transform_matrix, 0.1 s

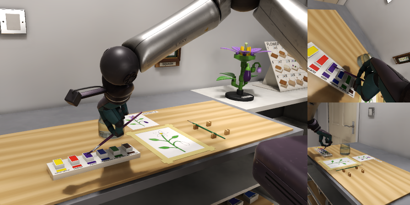R 367 424 70, 11 -26 -96, 94 33 2, 0, tips 17 37 106, 19 53 109, 7 44 65, -10 42 58, -21 40 53. Base. Camera -306 469 359, 94 -20 -28, -19 -98 4
matrix: -0.315 0.942 0.112 0.367 0.907 0.334 -0.256 0.424 -0.279 0.021 -0.960 0.070; gripper: 0.000; thumb: 0.017 0.037 0.106; index: 0.019 0.053 0.109; middle: 0.007 0.044 0.065; ring: -0.010 0.042 0.058; little: -0.021 0.040 0.053
base: 0.000 0.000 0.000

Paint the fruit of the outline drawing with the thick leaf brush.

matrix: -0.316 0.942 0.113 0.358 0.907 0.335 -0.256 0.421 -0.279 0.022 -0.960 0.070; gripper: 0.001; thumb: 0.018 0.040 0.105; index: 0.020 0.049 0.106; middle: 0.006 0.044 0.065; ring: -0.011 0.043 0.057; little: -0.020 0.040 0.054
